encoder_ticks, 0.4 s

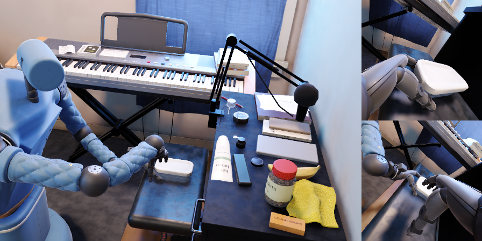R joints 111 8 -93 74 -80 51 155, 649 102 607, 0 0 -100, 8 100 0, 96, tips 17 -20 118, 30 113 119, 6 114 121, -19 114 117. L joints 37 25 -45 105 -45 -84 158, 665 250 488, 90 -7 -44, -8 -100 0, 96, tips 17 13 122, 29 -106 123, 6 -107 125, -13 -40 67. Torso joints 23. Camera 798 -1119 1568, -4 86 -51, 99 8 6
3313,2135,994,2889,1139,2625,3815,96,17,-20,118,30,113,119,6,114,121,-19,114,117,2464,2332,1537,3238,1540,1093,3844,96,17,13,122,29,-106,123,6,-107,125,-13,-40,67,23

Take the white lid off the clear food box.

3314,2135,994,2891,1139,2625,3816,96,17,-20,118,30,113,119,6,114,121,-18,114,117,2473,2328,1538,3229,1544,1096,3842,96,17,9,123,29,-103,124,6,-103,125,-13,-40,67,23
